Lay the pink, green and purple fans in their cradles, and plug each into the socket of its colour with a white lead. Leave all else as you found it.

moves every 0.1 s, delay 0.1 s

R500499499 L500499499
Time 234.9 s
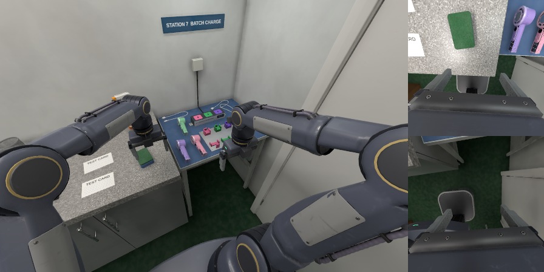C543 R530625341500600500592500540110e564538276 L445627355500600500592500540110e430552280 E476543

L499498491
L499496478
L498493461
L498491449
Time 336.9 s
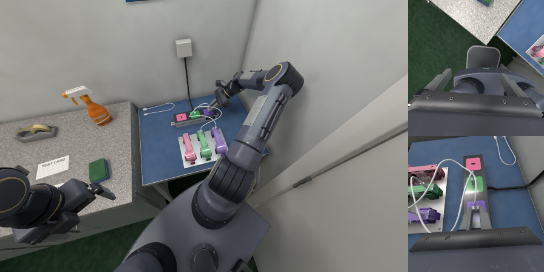C558 R506669400434573482474500597015e560580350 L427610259500600500569500572110e429535183 E455558

R500506499
R500507498
R500508498
R500509498
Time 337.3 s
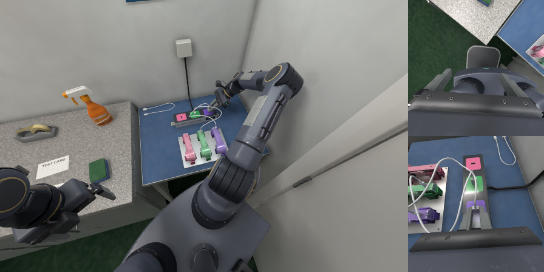C558 R506670401433572482474500597015e560581350 L427610259500600500569500572110e429535183 E455558

R500510498
R500511498
hold
hold
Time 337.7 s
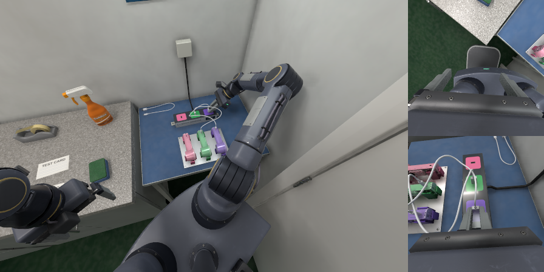C558 R506671401433572482474500597015e560582350 L427610259500600500569500572110e429535183 E455558

hold
R500504498
R500501498500500498511
hold
hold
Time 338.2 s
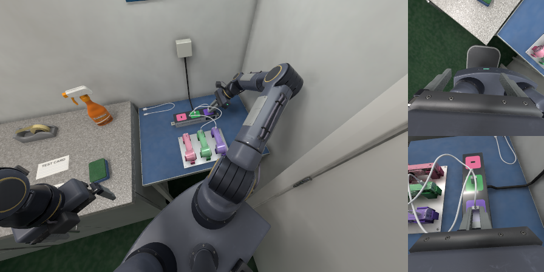C558 R506671400434573482474500597015e560581350 L427610259500600500569500572110e429535183 E455558

hold
hold
R500499498
hold
hold
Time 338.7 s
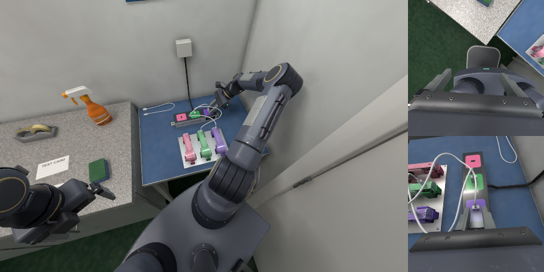C558 R506671400434573482474500597026e560581350 L427610259500600500569500572110e429535183 E455558

hold
R506487502
R511474506500500500510
R509457507499502500500
R503446506495506499500
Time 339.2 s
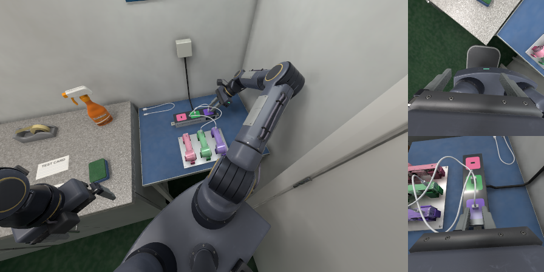C558 R508666401434573482474500597026e560579349 L427610259500600500569500572110e429535182 E455558

R494439503488514496500
R486443500482522494500
R478452499478526494500
R472465498477527494500
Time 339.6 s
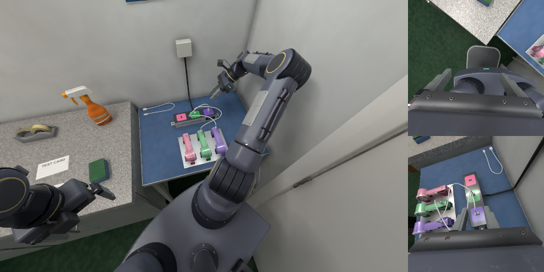C558 R505641403435574484498520598036e553563342 L427610259500600500569500572110e429535183 E455558

R465484498477527494500
R460499498478528494500
R459507499478528494500
R461509498478527494500
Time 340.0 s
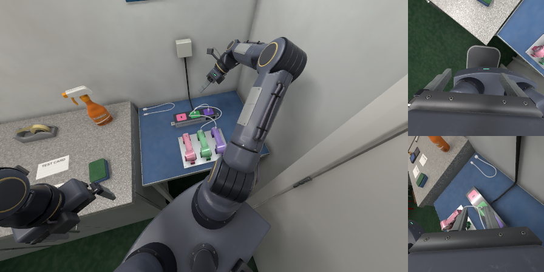C558 R490636403435575485537548580036e545559343 L427610259500600500569500572110e429535183 E455558

R462511498477528494500
R464512498478528494500
R465513499479528495500
R466513498478528495500
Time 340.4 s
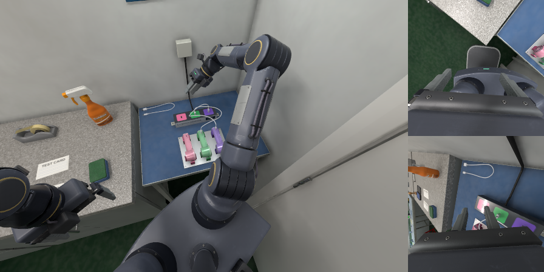C558 R475641403436576486566563540036e537560347 L427610259500600500569500572110e429535183 E455558

R465515498477529495500
R466514498478528495500
R465515498478529495500
R466514499479529495500
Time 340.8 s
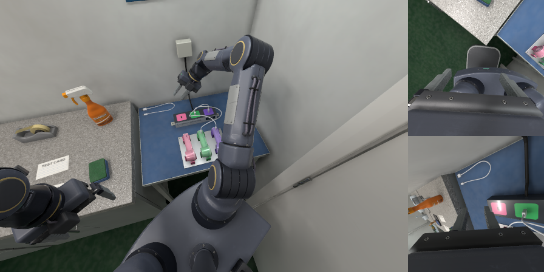C558 R460647402437576487577562489036e527562350 L427610259500600500569500572110e429535182 E455558

R465515499479529495500
R464515499479528495500
R462515498479528496500
R462516498479529496500
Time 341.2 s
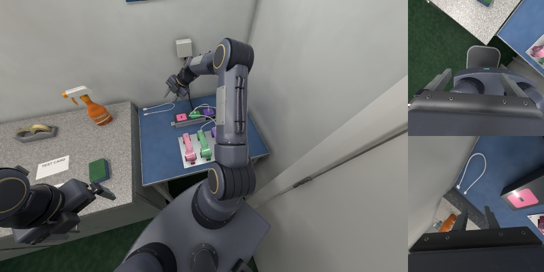C558 R445654402438578489567546442036e514565353 L428610259500600500569500572110e429535182 E455558

R460517499479529496500
R457518499479529496500
R454519498480528497500
R453520498481526497500
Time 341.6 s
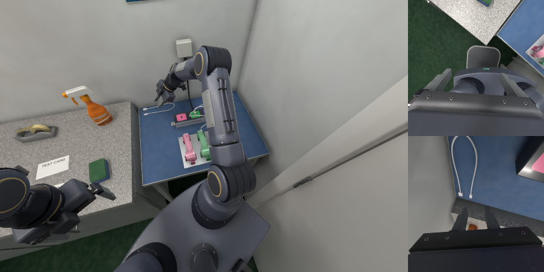C558 R430661402438578491542523412036e503570354 L428610259500600500569500572110e429535182 E455558

R462516498486520498500
R471512498490514498500
R486505499
R496501499499503500500
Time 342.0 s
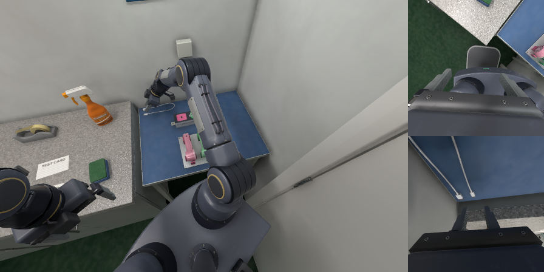C558 R414668402439579492514501401036e489578354 L428610259500600500569500572110e430535182 E455558

hold
hold
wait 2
R501500500
hold
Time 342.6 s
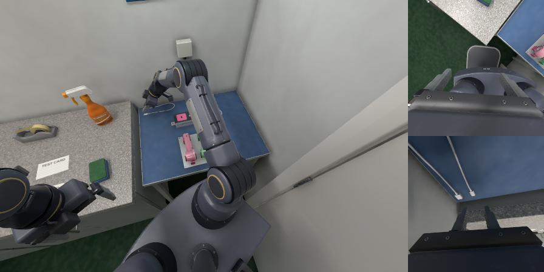C558 R413669402439579493512500401036e488578354 L428610259500600500569500572110e430535182 E455558

R501499500
hold
hold
hold
R499508500500497502497
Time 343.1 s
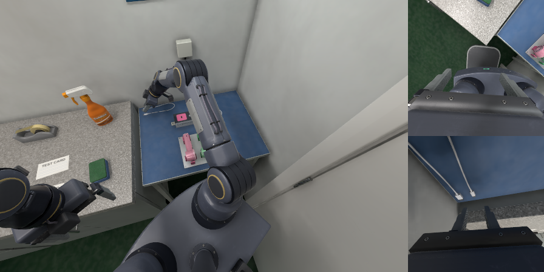C558 R413669402439579493512500401036e488578354 L428610259500600500569500572110e430535182 E455558

R497518501499495505500
R496526501498494507500
R495525501499494507500
R494522499500495505500
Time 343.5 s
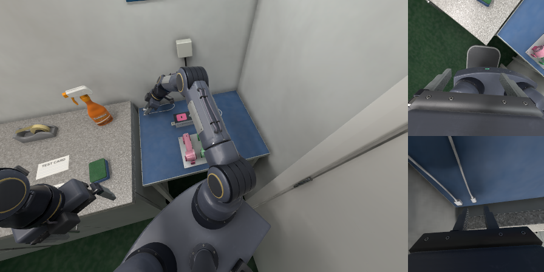C558 R412677402434574487519499402033e489587358 L428610259500600500569500572110e430535182 E455558

R494517498500497503500
R496509498
R499503499
hold
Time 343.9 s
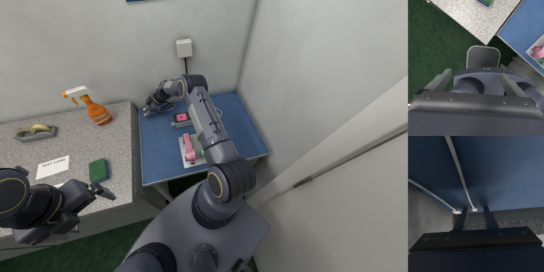C558 R410682402432572484523500403033e488596360 L428610259500600500569500572110e430535182 E455558

R500500499500500500467
hold
hold
hold
hold
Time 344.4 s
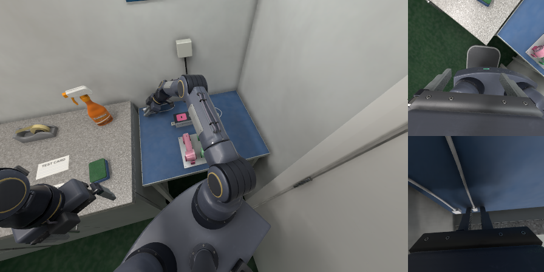C558 R410682402432572484523500403011e489596360 L428610259500600500569500572110e430535182 E455558

hold
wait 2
R505489496
R510478491501500498500
R518467483502500494500
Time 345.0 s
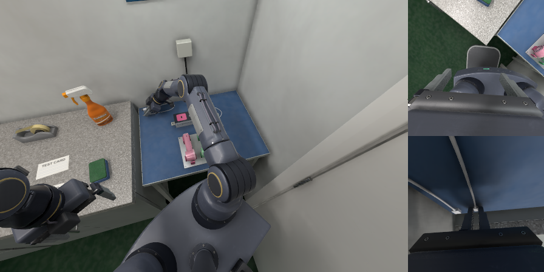C558 R411680401432572484522500403010e491590359 L428610259500600500569500572110e430535182 E455558

R524466475502499488500
R529469468503499484500
R532474463504498481500
R533478461505498478500
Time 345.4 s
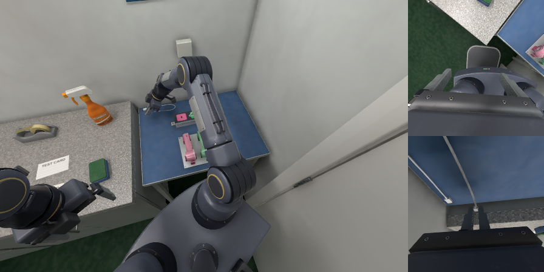C558 R419669393443581487523500403010e492573352 L428610259500600500569500572110e430535182 E455558

R533478460505498476500
R532478460505498474500
R533479461505498473500
R534480461505498472500
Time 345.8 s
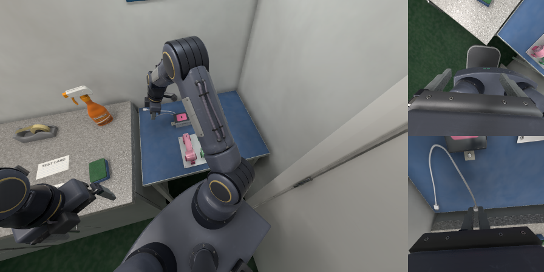C558 R434659375477597493526499404010e485550330 L428610259500600500569500572110e430535183 E455558

R535481462505499472500
R537484465505499472500
R540488467505498472500
R543492469505498473500e486495469
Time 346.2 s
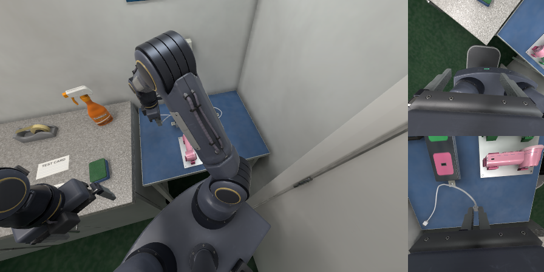C558 R449652360515599500527496404010e479544312 L428610259500600500569500572110e430535183 E455558

R545494472504498475500
R547497477504499476500
R546501486503499478500
R536508506503499480500
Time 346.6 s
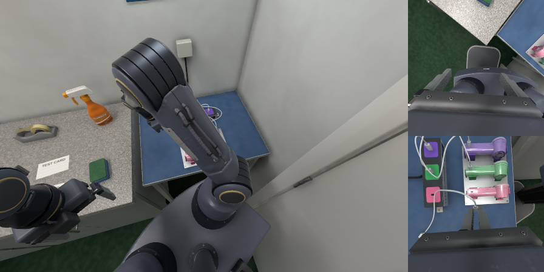C558 R465650351544590506528492404010e476543305 L428610259500600500569500572110e430535183 E455558

R523516524502499484500
R511521524502499490500
R505521512501499496500
R502514503
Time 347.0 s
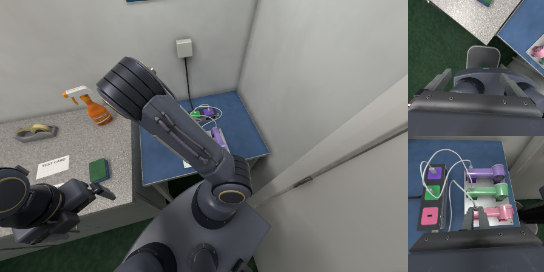C558 R476657357563577509527489404010e463553307 L428610259500600500569500572110e430535182 E455558

hold
hold
hold
hold
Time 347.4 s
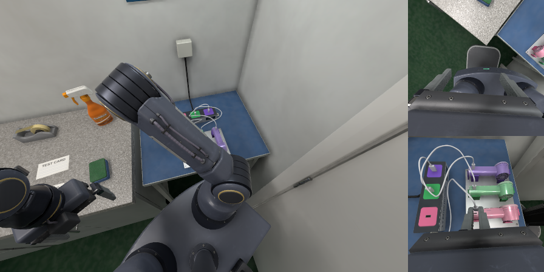C558 R476660357563577509527489404010e462554308 L428610259500600500569500572110e430535183 E455558

R500504499501498498500
R499508499501496495500
R499511499501495493500
R499512499501495493500
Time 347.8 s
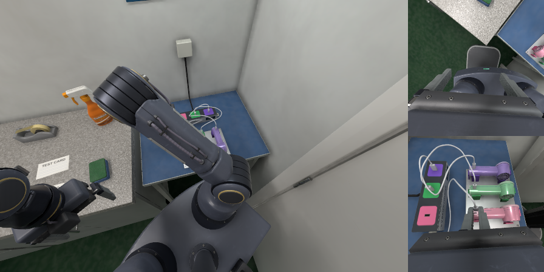C558 R475661357566575512530489405010e460557307 L428610259500600500569500572110e430535183 E455558

R500511499501496495500
R501509499
R501507500
R501504500
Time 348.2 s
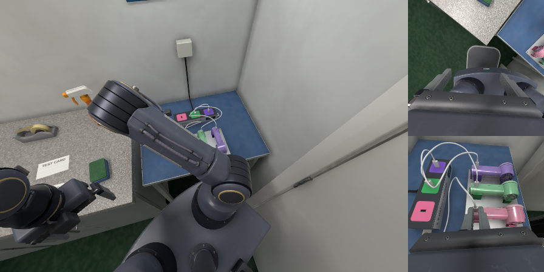C558 R475666357570569516534488407010e455562306 L428610259500600500569500572110e430535183 E455558

R501502500500498500500
R501500500500497500500
hold
R501500500500501500500
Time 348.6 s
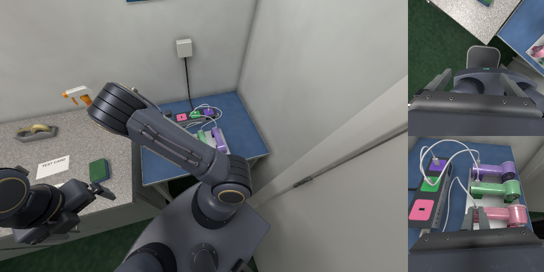C558 R475667357570569518536488408010e454563305 L428610259500600500569500572110e430535183 E455558

R501500500500503500500
R501500499500504500500
R501500499501505501500
R501500500500505500500
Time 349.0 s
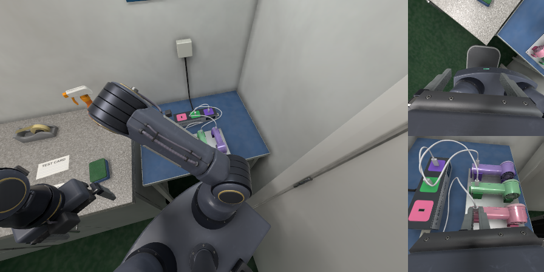C558 R475667357571569516533487406010e454564306 L428610259500600500569500572110e430535183 E455558

R501499500500505500500
R500499500500506500500
R501499500500506501500
R500500500500506500500
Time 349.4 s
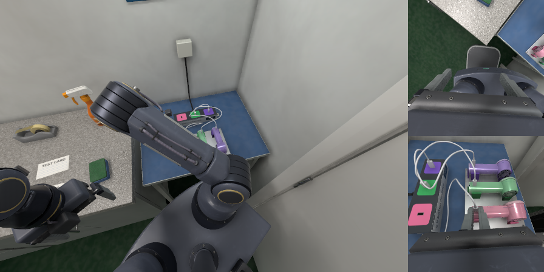C558 R475667357572569509524488404010e454565309 L428610259500600500569500572110e430535183 E455558

R500500500500506500500
R500500500500505500500
R500500499500503501500
hold
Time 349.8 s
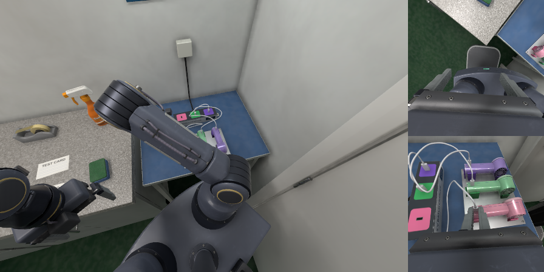C558 R475667357572569504518488402010e454566311 L428610259500600500569500572110e430535183 E455558

R501500499500498501500
R501500499500494500500
R501500499500492500500
R501500500500492500500
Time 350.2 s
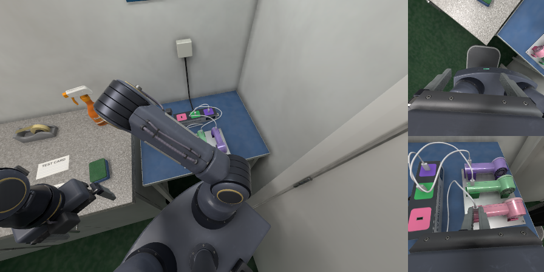C558 R475667357572569508522488403010e454565309 L428610259500600500569500572110e430535183 E455558

R501500501500495501500
R500500501
R500500502500501500500
R500500502500502500500
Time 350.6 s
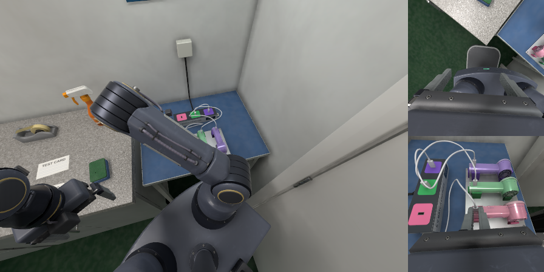C558 R475667357571569512527488405010e454564308 L428610259500600500569500572110e430535183 E455558

hold
R500500502
hold
hold
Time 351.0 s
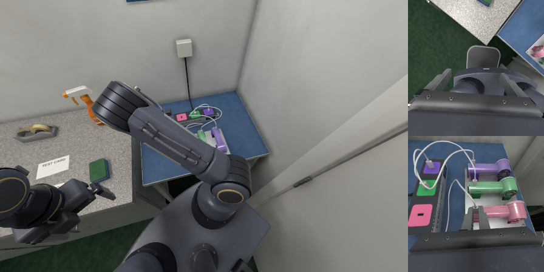C558 R475667358572569510525487404010e454565309 L428610259500600500569500572110e430535183 E455558

R500500501503499501500
R501500501506498502500
R501500501507500502500
R501500500506502502500
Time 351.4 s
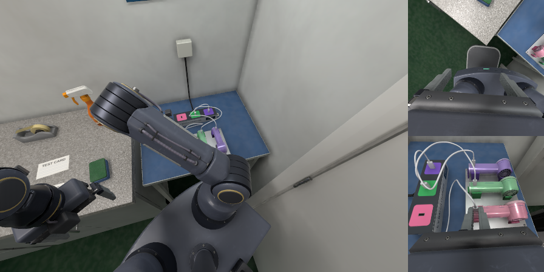C558 R475668358571569514527492404010e453565306 L428610259500600500569500572110e430535183 E455558

R501500500506502502500
R501500500506500502500
R501500500506498502500
R501500500505497502500
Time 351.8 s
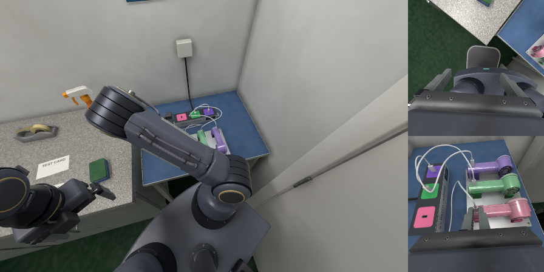C558 R475668357570570517525499403010e453564304 L428610259500600500569500572110e430535183 E455558

R501501500503499504500
R501501500500502505500
R500502500499502499500
R500503500499500492500
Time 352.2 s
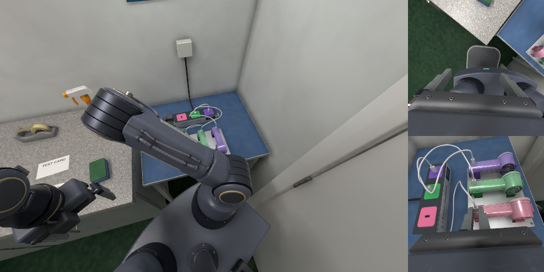C558 R475668357567572520525504403010e453563302 L428610259500600500569500572110e430535183 E455558

R500503500500499495500
R501504500500499503500
hold
hold
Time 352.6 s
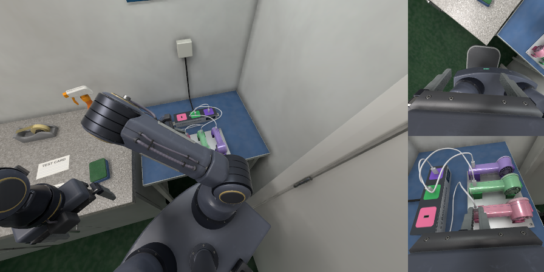C558 R475668357571568520526502403010e451565302 L428610259500600500569500572110e430535183 E455558

hold
R501504500499499499500
R500503500498499497500
R500503500500500497500
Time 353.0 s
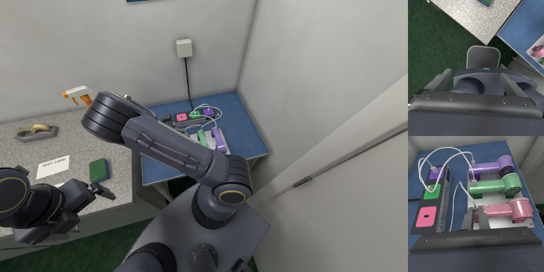C558 R475668357572566520526501404010e451566302 L428610259500600500569500572110e430535183 E455558

R501503500502501498500
R501503499503501501500
R502503499502500505500e504494500
R502503499500499509500
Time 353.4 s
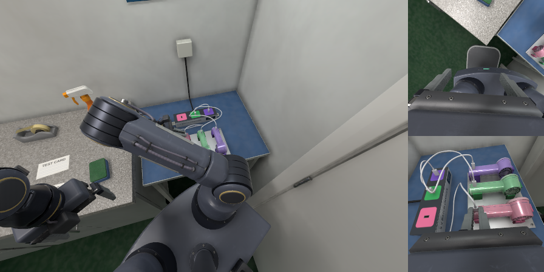C558 R475668357573565521525503403010e449568301 L428610259500600500569500572110e430535183 E455558

R502503500498498511500
R502503500496500509500
R501503500496502505500
R501503500496501501500
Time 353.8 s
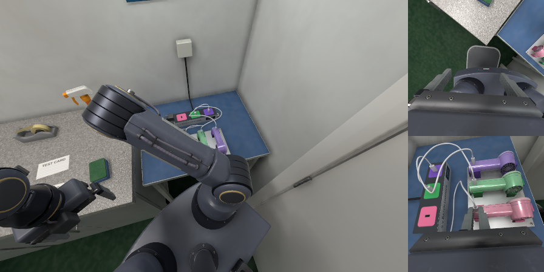C558 R475668357565573519525503403010e454562303 L427610259500600500569500572110e430535183 E455558

R500503500497500498500
R500503500500499495500
R500503500503499494500
R501503499503499499500
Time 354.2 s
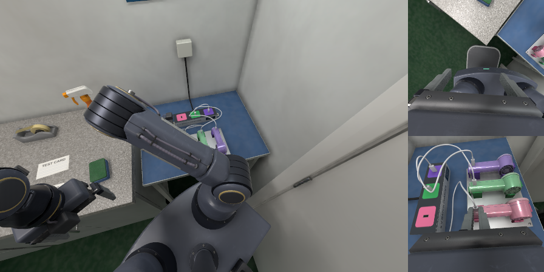C558 R475668357570569519526500403010e453563304 L428610259500600500569500572110e430535183 E455558

R501503499501500504500
hold
R501503500
R501503500499500500500
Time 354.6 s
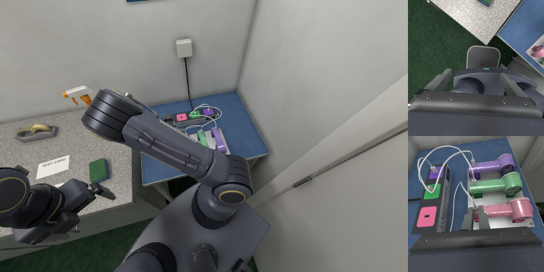C558 R475668357569569521526503403010e452564302 L427610259500600500569500572110e430535183 E455558

hold
hold
R501501500
R501498500
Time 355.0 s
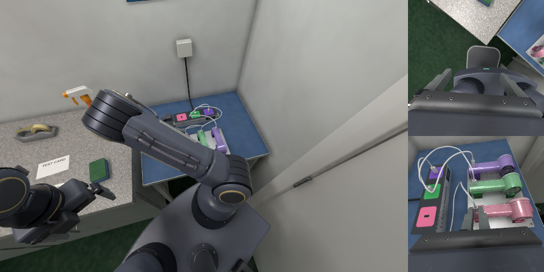C558 R475668357570569520526502403010e452564302 L428610259500600500569500572110e430535183 E455558

R501497500
R501496499499502501500
R501498499492509499500
R501499500486515497500
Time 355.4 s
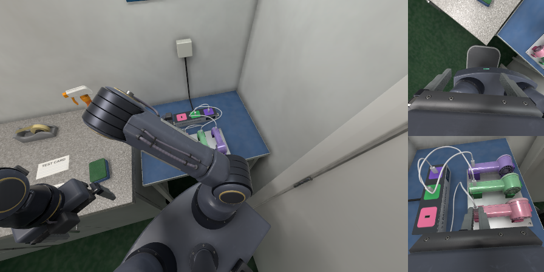C558 R475666357570570514522498402010e453564305 L428610259500600500569500572110e430535183 E455558

R501501501489513498500
R501502500
R501502499499501500500
R501502499
